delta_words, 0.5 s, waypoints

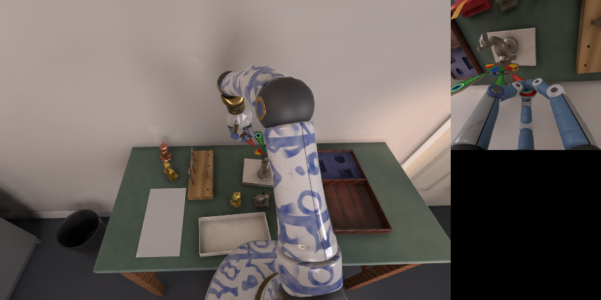R 75 625 592, 25 97 4, -73 16 66, 0, tips 0 -6 146, 6 3 146, -9 6 147. Base. Head -2 50. Camera 826, 0 76 64, 100 0 0

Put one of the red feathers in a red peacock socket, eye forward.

R right 7 down 6 near 1 open 16t500517490i478489484m525485481 B500500500
